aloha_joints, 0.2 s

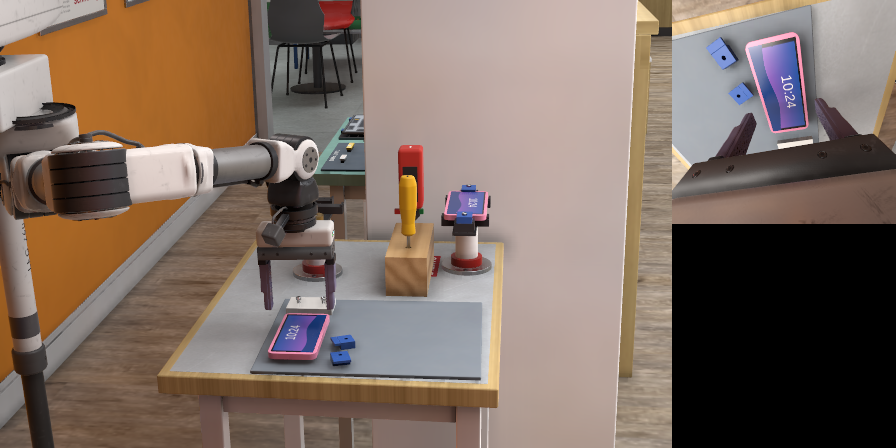R joints 63 103 -91 127 -81 81 152, 626 3 69, 1 0 -100, -100 -1 -1, 83. Torso joints 630. Base. Camera 859 -1476 665, -11 95 -30, 99 11 -3
[1.104, 1.802, -1.594, 2.215, -1.409, 1.411, 2.660, 0.76, 0.630, 0.000, 0.000, 0.000]

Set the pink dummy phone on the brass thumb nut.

[1.103, 1.796, -1.622, 2.220, -1.438, 1.396, 2.696, 0.76, 0.631, 0.000, 0.000, 0.000]
